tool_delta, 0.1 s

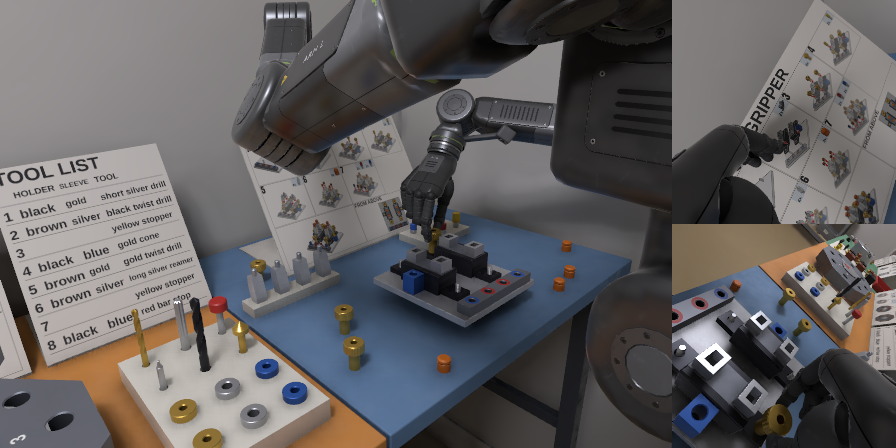R 159 333 816, -1 100 -1, -65 -1 -76, 12, tips 12 28 124, 17 64 125, 6 45 70, -10 42 62, -22 40 56. L -63 174 924, 0 100 0, 4 0 -100, 96, tips 15 12 123, 21 -106 124, 4 -106 125, -13 -107 122, -28 -104 102. Base. Camera 425, -2 36 93, 100 4 0

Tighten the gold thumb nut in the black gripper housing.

R501500500500500500501t504497500i498503500m500500500r500500500l500500500 L500500500t500500500i500500500m500500500r500500500l500500500 B500500500
